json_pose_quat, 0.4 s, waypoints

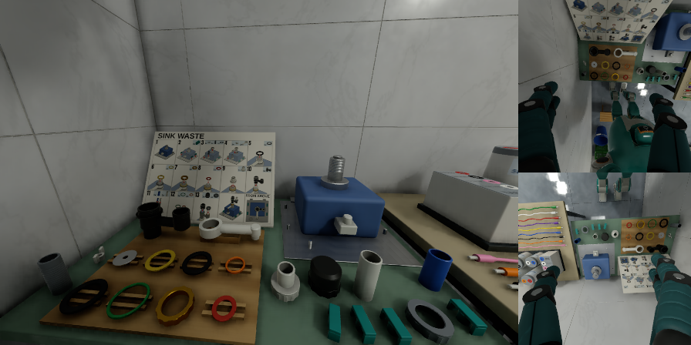R 424 -100 567, 1 0 -100, 0 100 0, 126, tips 0 -75 146, 12 74 147, -12 74 147. L 511 251 552, 1 0 -100, 0 -100 0, 126, tips 0 75 145, 12 -74 147, -12 -74 147. Base. Head 5 18. Camera 198 8 297, 95 8 -30, 8 -100 0
{"right": {"position": [0.424, -0.100, 0.567], "rotation": [0.007, 0.001, 1.000, 0.001], "gripper": 0.126, "thumb": [0.000, -0.075, 0.146], "index": [0.012, 0.074, 0.147], "middle": [-0.012, 0.074, 0.147]}, "left": {"position": [0.511, 0.251, 0.552], "rotation": [0.001, -1.000, 0.000, -0.006], "gripper": 0.126, "thumb": [0.000, 0.075, 0.145], "index": [0.012, -0.074, 0.147], "middle": [-0.012, -0.074, 0.147]}, "base": [0.000, 0.000, 0.000], "head": [0.083, 0.307]}

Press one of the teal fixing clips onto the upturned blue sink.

{"right": {"position": [0.428, -0.100, 0.562], "rotation": [0.000, 0.001, 1.000, 0.000]}, "left": {"position": [0.515, 0.250, 0.546], "rotation": [0.000, -1.000, 0.000, 0.000]}}
